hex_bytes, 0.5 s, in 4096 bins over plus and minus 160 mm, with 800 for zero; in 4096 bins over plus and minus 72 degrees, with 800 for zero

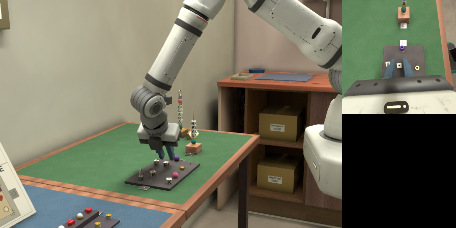R -19 387 1176, 19 82 54, 94 0 -34, 21. Base. Camera 430, 0 22 98, 100 2 0

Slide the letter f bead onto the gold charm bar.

7B67FD8557F580680DD00800800800
